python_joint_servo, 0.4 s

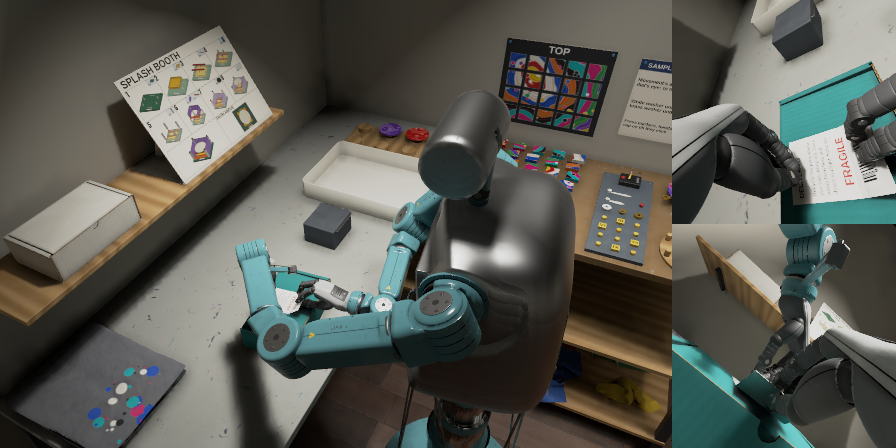R joints 41 13 -98 97 -56 -95 100, 446 -3 98, 82 -3 -57, 57 -2 82, 0, tips 16 42 123, 22 51 125, 4 52 124. L joints 70 15 -74 73 70 -63 -10, 528 9 108, -6 12 -99, -45 88 14, 0, tips 15 -43 124, 21 -54 125, 4 -49 125. Torso joints 386. Base. Camera -17 822 1129, 30 -71 -64, -93 -36 -5
right.servo_j([0.717, 0.229, -1.714, 1.693, -0.975, -1.663, 1.737])
right.gripper.move(0.000)
right.move_thumb(0.016, 0.042, 0.123)
right.move_index(0.022, 0.051, 0.125)
right.move_middle(0.004, 0.052, 0.124)
left.servo_j([1.218, 0.265, -1.286, 1.267, 1.219, -1.099, -0.179])
left.gripper.move(0.000)
left.move_thumb(0.015, -0.043, 0.124)
left.move_index(0.021, -0.054, 0.125)
left.move_middle(0.004, -0.049, 0.125)
torso.move(0.386)
base.move(0.000, 0.000, 0.000)

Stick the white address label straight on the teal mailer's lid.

right.servo_j([0.717, 0.230, -1.714, 1.694, -0.975, -1.664, 1.736])
right.move_thumb(0.019, 0.057, 0.117)
right.move_index(0.020, 0.038, 0.119)
right.move_middle(0.005, 0.045, 0.121)
left.servo_j([1.196, 0.224, -1.297, 1.217, 1.195, -1.067, -0.187])
left.move_thumb(0.015, -0.046, 0.123)
left.move_index(0.021, -0.052, 0.124)
